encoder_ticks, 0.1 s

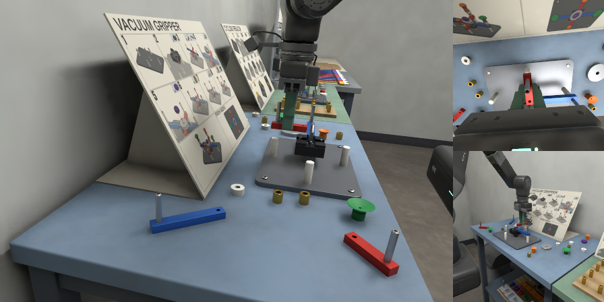R joints -19 35 98 0 47 14, 492 77 85, 0 0 -100, 7 -100 0, 15. Torso joints 469. Camera 426 703 257, 27 -89 -36, -95 -31 5
1837,2443,3165,2051,2584,2208,15,469

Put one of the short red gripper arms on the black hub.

1837,2445,3165,2052,2582,2209,8,469
